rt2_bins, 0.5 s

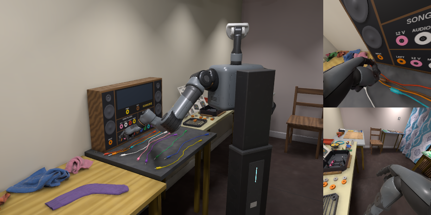R 529 -304 222, 44 12 -89, 3 -99 -12, 71, tips 17 -13 122, 29 105 124, 6 44 75, -13 40 67. L 419 538 70, 23 3 -97, -10 -99 -6, 0, tips 35 -78 94, 29 -110 121, 6 -40 64, -13 -37 59. Base. Camera -1138 981 702, 89 -39 -25, -40 -92 -1

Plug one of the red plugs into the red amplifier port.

0 128 128 128 128 128 128 67 128 128 128 128 128 128 128 128 128 128 128 128 130 115 136 128 128 128 255 128 128 128 128 128 128 128 128 128 128 128 128 128 128 128
